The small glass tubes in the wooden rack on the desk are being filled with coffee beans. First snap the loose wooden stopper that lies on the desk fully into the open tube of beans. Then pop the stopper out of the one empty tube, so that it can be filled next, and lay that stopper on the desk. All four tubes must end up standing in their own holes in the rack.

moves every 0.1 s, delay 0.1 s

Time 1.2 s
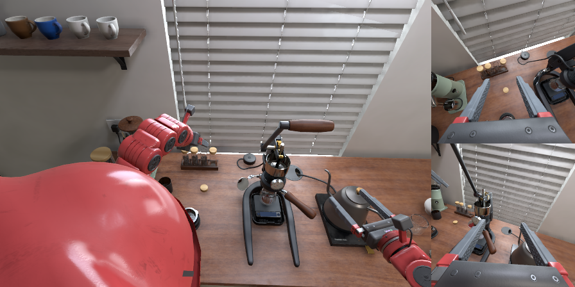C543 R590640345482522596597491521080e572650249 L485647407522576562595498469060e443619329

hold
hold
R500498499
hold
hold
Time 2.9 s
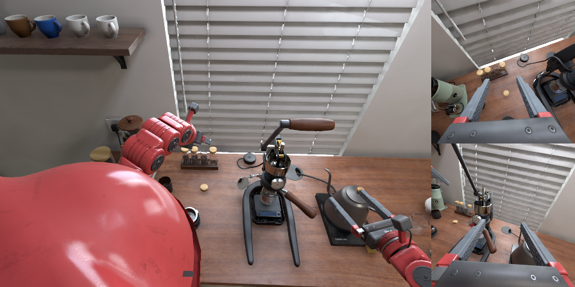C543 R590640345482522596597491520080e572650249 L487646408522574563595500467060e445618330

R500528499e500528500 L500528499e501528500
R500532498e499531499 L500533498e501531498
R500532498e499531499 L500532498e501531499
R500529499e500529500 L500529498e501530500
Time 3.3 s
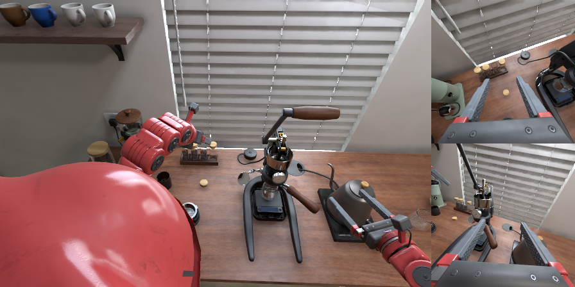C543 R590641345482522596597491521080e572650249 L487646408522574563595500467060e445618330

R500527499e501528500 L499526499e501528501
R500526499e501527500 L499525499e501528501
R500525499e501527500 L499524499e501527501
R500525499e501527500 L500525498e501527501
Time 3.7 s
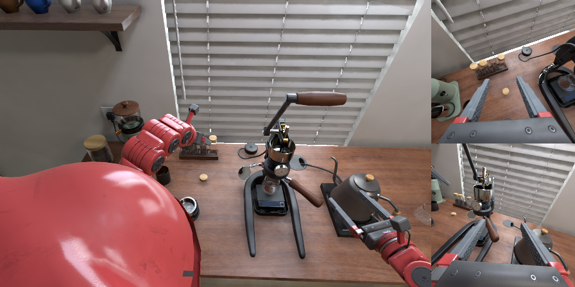C543 R590642345482522596597491521080e571651249 L487647408522574563595500467060e445619329

R500526498e500527500 L500526498e501527500
R500526498e500527500 L500525499e501527500
R500526498e500527500 L500525499e501527501
R500524499e501526501 L500524499e501526501
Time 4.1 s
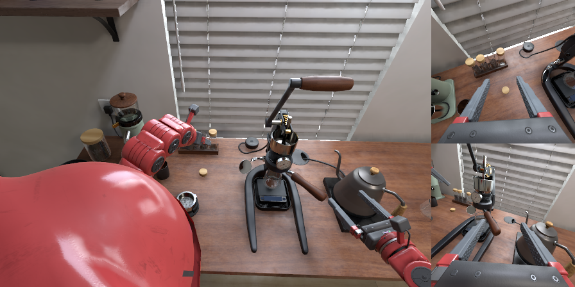C543 R590642345482522596597491521080e571651249 L487647408522574563595500467060e445619329

R500525499e501527501 L500525498e501527501
R500525499e501527501 L500525498e501527501
R500528499e500528500 L500527499e501529500
R500525499e501527500 L500525499e501527501
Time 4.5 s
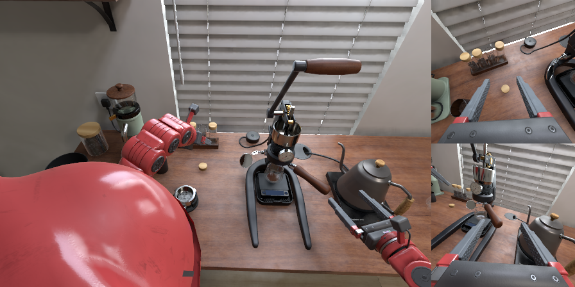C543 R590642345482522596597491521080e571650249 L487647408522574563595500467060e445619330

R500526499e501527500 L500525499e501527501
R500525499e501527500 L500525499e501527501
R500526498e500527500 L500526499e501528500
R500525498e500527500 L500525499e501527500
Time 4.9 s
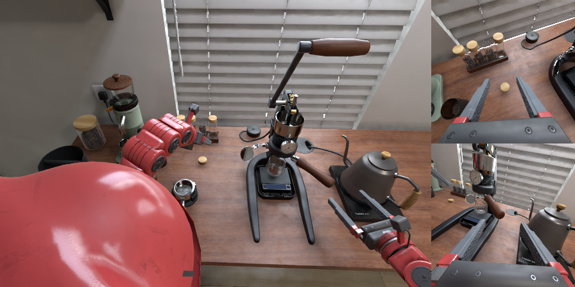C543 R590642345482522596597491521080e572651249 L487647408522574563595500467060e445619330

R500525498e500527500 L500525498e500527500
R500524499e501526501 L500523498e500526501
R500520499e502524502 L500520498e501524502
R500515499e502519502 L500514499e501519503
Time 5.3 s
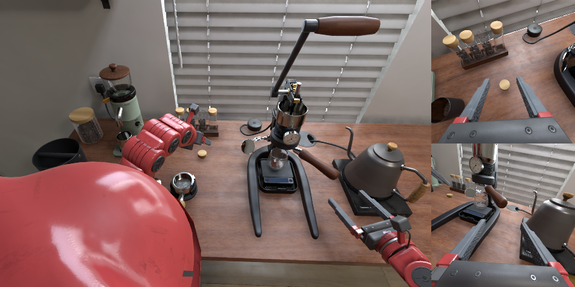C543 R590642345482522596597491520080e571650249 L487647408522574563595500467060e445619330

R500508499e501512501 L500508499
hold
hold
hold
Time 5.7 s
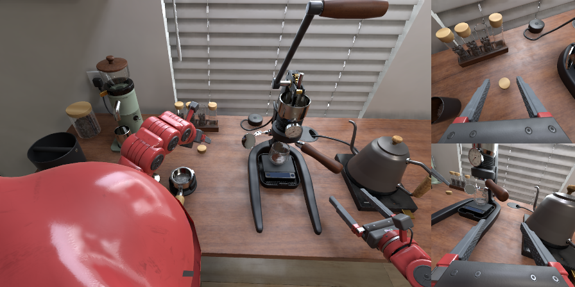C543 R591640345482522596597491520080e572650250 L487645408522574563595500468060e445618330

L501509502500500500490
L503519505
L503527507
L502528507
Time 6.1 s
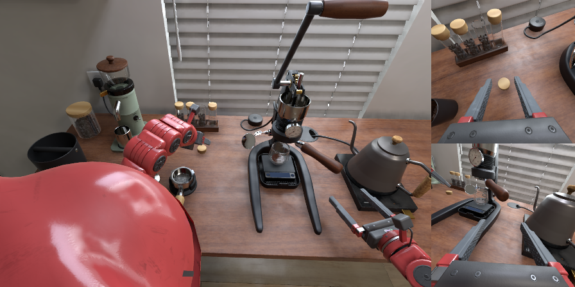C543 R590640345482522596597491521080e572650250 L487649409522574563594500467050e446619330

L502525505
L502521502
L501515500
hold
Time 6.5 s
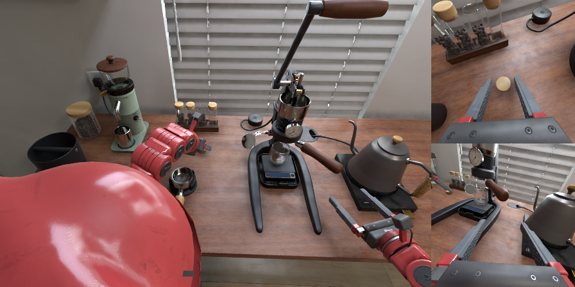C543 R590640345482522596597491521080e572650250 L488658411522575563595500467050e448624329

L500500499
L500498499500500500460
L500498499500500500460
L500498499500500500460
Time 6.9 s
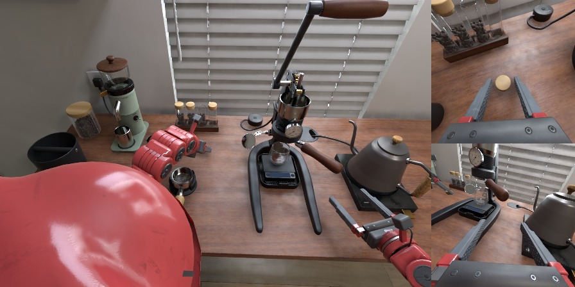C543 R590640345482522596597491521080e572650250 L488659411522575563595500468049e448625328

L500498499501500500460
hold
hold
hold
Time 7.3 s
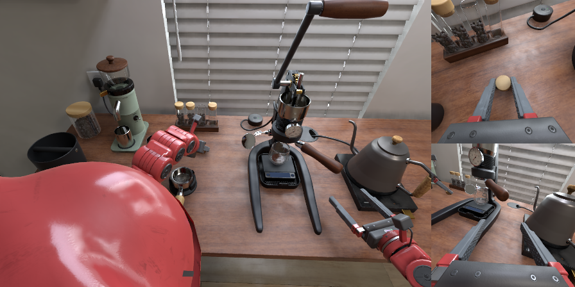C543 R590640345482522596597491521080e572650250 L488659411522574563595500467033e448625328

hold
L500485502501503499500
L501471506503507498500
L501456514505511496500
Re501500500 L500448521506514495500e495484522
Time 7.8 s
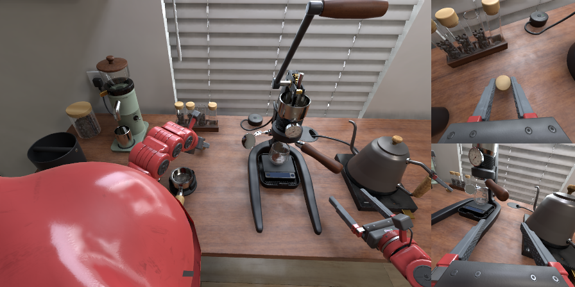C543 R590640345482522596597491521080e572650250 L488654412525573564593500463033e447624329

L500443527507515495500e497483528
L500443531508516495500
L499447538509517495500
L498454543509518495500
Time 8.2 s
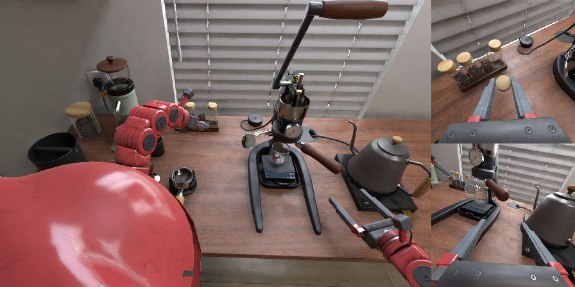C543 R590640345482522596597491521080e572650249 L488636422541566563585497447033e446618338

L497469548509518495500
L497484549509516495500
L498497544508513496500
L499504536506510497500e507484532
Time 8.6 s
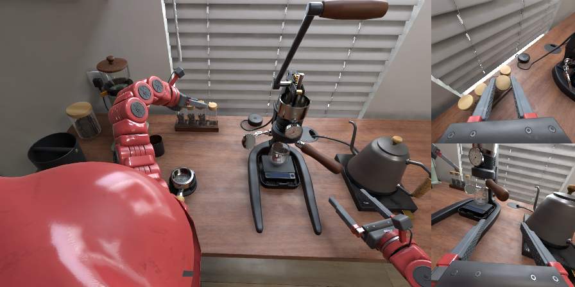C543 R590640345482522596597491521080e572650249 L487626439559556558571498430033e449609352

L500505522504506499500
hold
L499501502
hold
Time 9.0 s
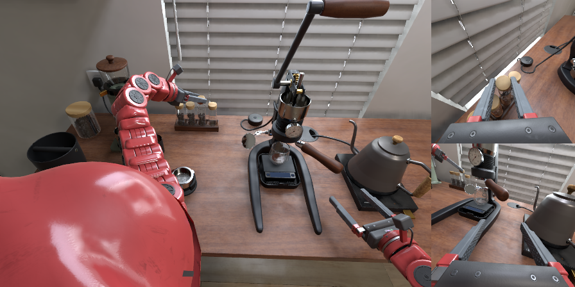C543 R591640345482522596597491520080e572650249 L487627446564553556566500425033e451604361

L499500499
R499499499
hold
hold
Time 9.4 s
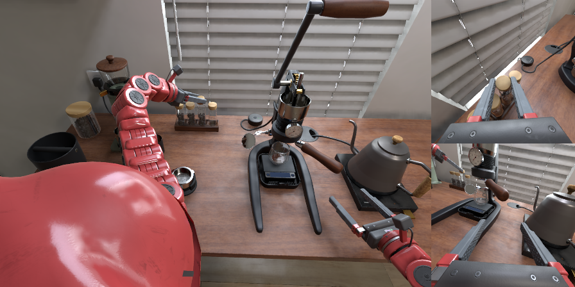C543 R590640345482522596597491521080e572650249 L487627446564553556566500425033e451605361

L500498498
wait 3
L500504498
L501509497501501500500
L501510497
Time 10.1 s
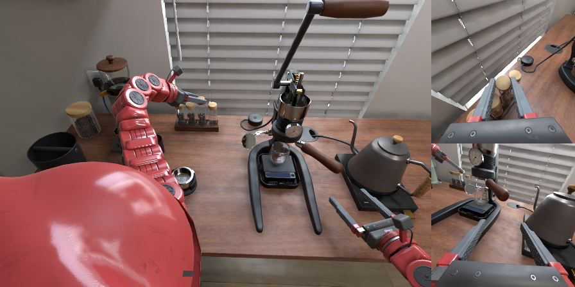C543 R590640345482522596597491521080e572650249 L487628446564553556566500425033e451605361

L501508497
L500504498500500500500
L500502498
L499500498499500502500
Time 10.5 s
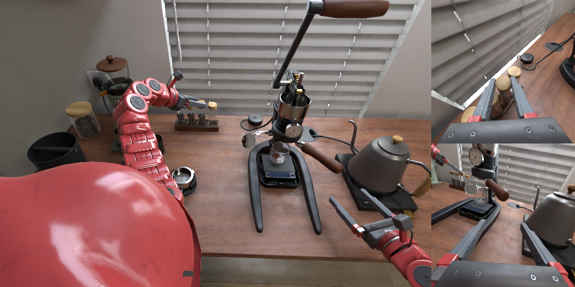C543 R590640345482522596597491521080e572650249 L487632446564553556566500425033e450608360

L498499497497500504500
L499499497494500507500
L499499498491500510500
L501500500490500512500
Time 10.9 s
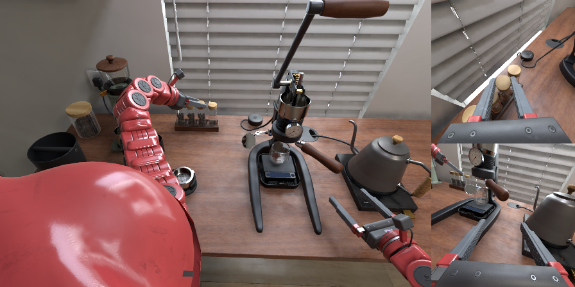C543 R590640345482522596597491521080e572650249 L487632445561558553565500424033e451606361

L501501500490500512500
L502501500491500510500
L501503499492499508500
L502501499495500506500
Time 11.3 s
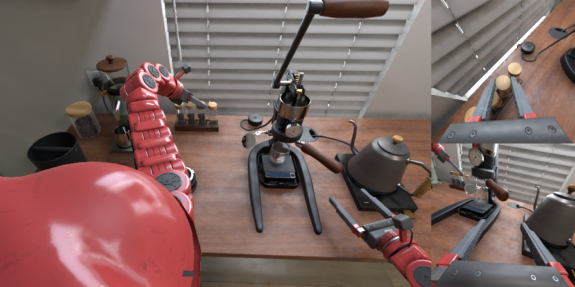C543 R590640345482522596597491521080e572650249 L487633446553571546565500424033e458595365

hold
hold
hold
L499498499
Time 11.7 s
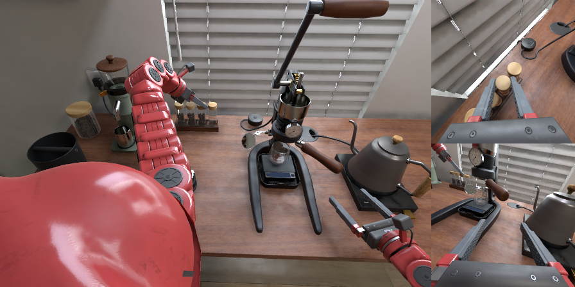C543 R590640345482522596597491521080e572650249 L488634446550575543565500424033e461590367

hold
L500500499
L500504499
L500508499
L500512499
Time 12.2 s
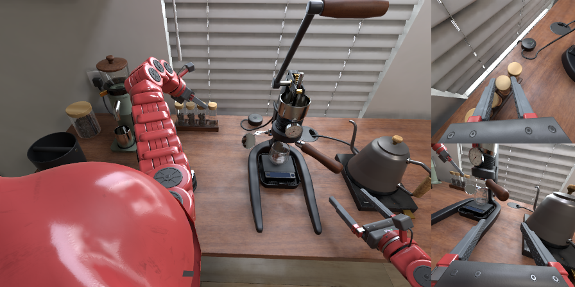C543 R590640345482522596597491521080e572650249 L488634446550574544565500424033e460590367

L500513499
hold
L500509499
L500504499
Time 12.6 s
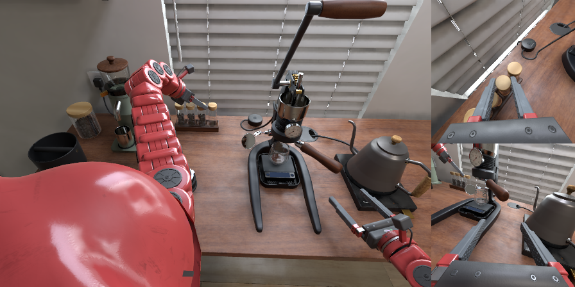C543 R590640345482522596597491521080e572650251 L488634447551573545565500424033e460592368

L500499499
L500494499
L500493499
L500492498
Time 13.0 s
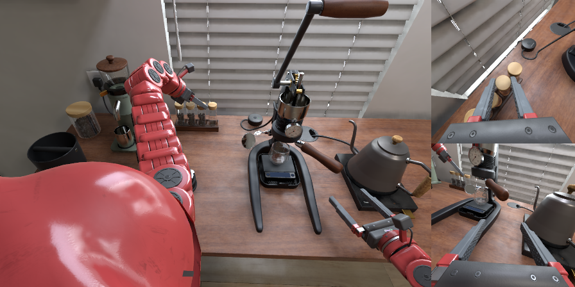C543 R590640345482522596597491521080e572650249 L488634446551574544565500424033e460590367

L500494498
hold
hold
hold
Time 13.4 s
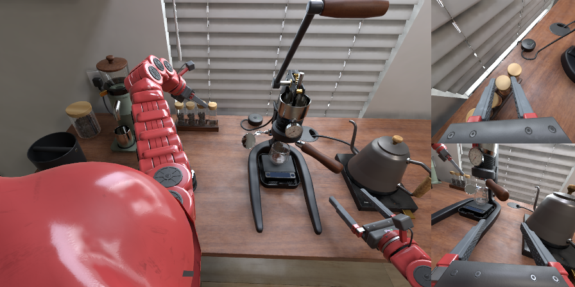C543 R590640345482522596597491521080e572650249 L488633446550575543565500424033e461589368

hold
L500501498
L500503498501500500510
L500503498501500500508
L500501499
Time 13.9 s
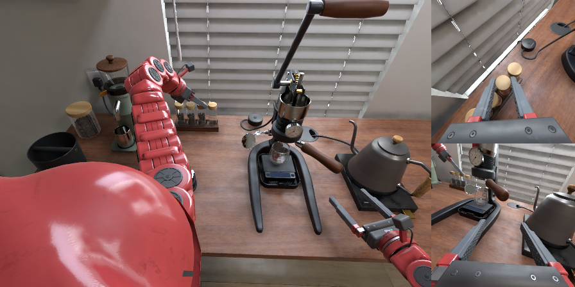C543 R590640345482522596597491521080e572650249 L488634446550575544565500424039e460590367

hold
L500497499
L500488497
L502479496500500500505
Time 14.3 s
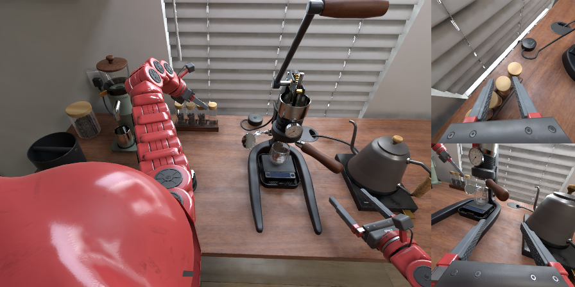C543 R590640345482522596597491521080e572650249 L488634446550574544565500424041e460591367

L513476497499500500500
L525479498498501501500
L531485499498501502500
L529491499498501502500
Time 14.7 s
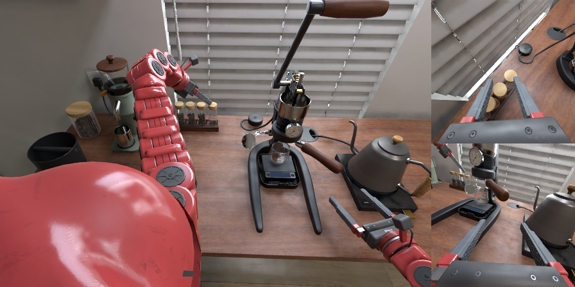C543 R590640345482522596597491521080e572650249 L493627445550575543565500424046e463587368

L518496499
hold
hold
hold
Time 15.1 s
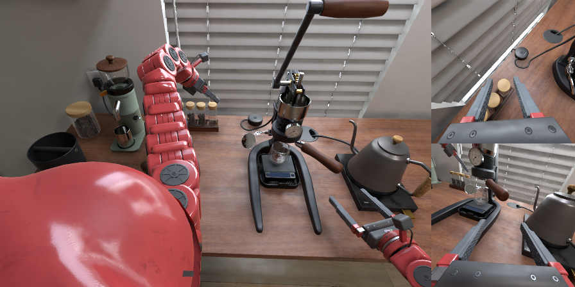C543 R590640345482522596597491521080e572650249 L499626445549577541565500424046e468584369

hold
hold
hold
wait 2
L500506498
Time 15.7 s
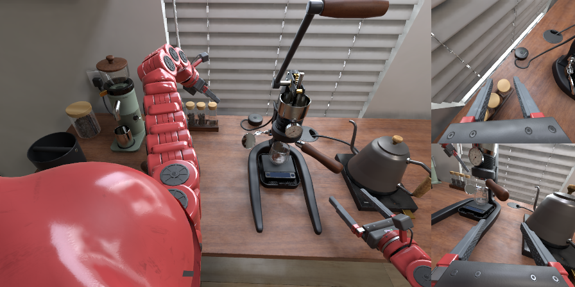C543 R590640345482522596597491521080e572650249 L499626445549577541565500424046e468584369

L500515498501501501500
L500521498
L499520499
L500512499
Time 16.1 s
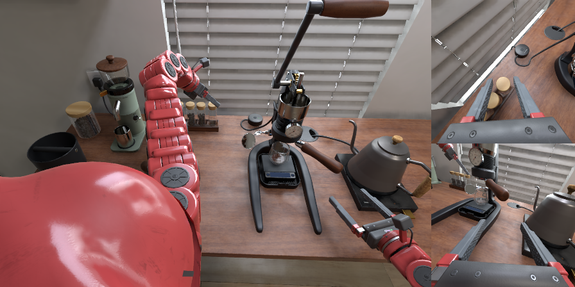C543 R590640345482522596597491521080e572650249 L499631445549577541564500423046e468588368

L500504499
hold
L500498498500500500460
L500498498500500500460
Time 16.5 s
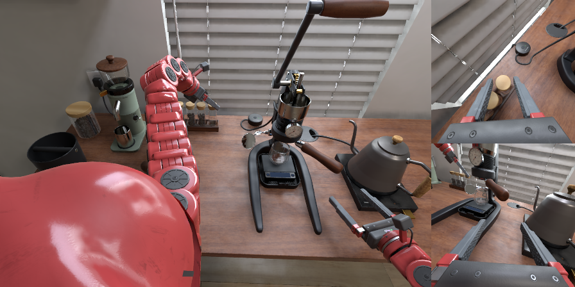C543 R590640345482522596597491521080e572650249 L499634445549577541564501423046e468591368

L500498498500500500460
L500498499500500500490
L500498499500500500490
L500498499500500500490
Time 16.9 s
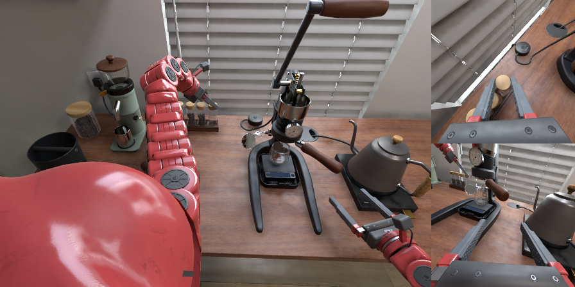C543 R590640345482522596597491521080e572650249 L499634445549577541564501423033e468591368

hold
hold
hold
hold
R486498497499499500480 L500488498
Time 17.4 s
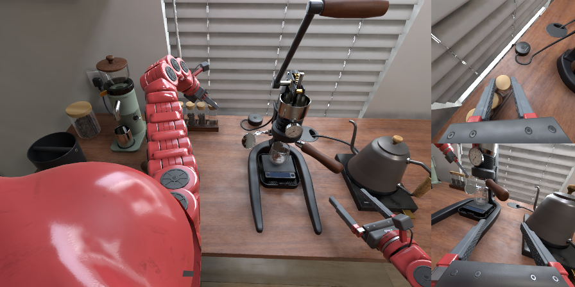C543 R590640345482522596597491521080e572650249 L499634445549577541564500423033e468590368

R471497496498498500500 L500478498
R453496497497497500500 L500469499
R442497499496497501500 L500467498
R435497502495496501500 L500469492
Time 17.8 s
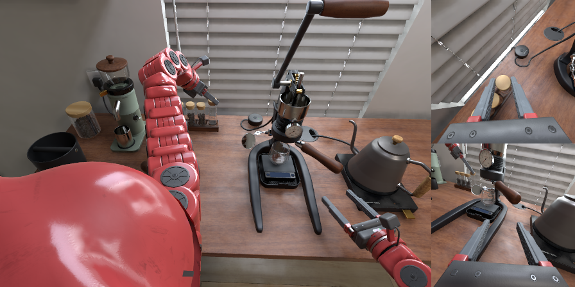C543 R580639344480525595597491523060e566650250 L499627445549577541564501423034e468586368

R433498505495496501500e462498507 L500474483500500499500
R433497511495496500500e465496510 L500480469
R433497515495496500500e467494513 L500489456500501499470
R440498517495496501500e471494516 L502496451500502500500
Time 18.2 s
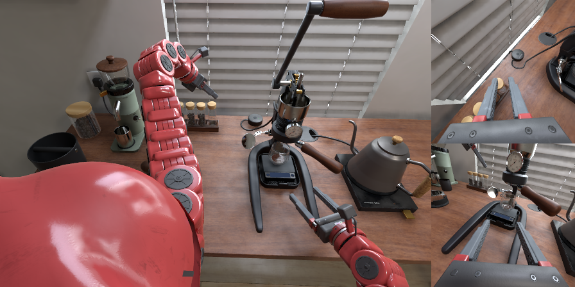C543 R558639347476530592596493527060e553650252 L499619439549576542564501424023e468585366

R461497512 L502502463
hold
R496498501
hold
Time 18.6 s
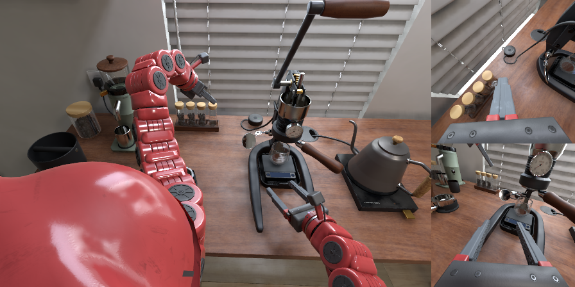C543 R545639351473534590595495530060e546648256 L499619429549576542563501423000e463593359

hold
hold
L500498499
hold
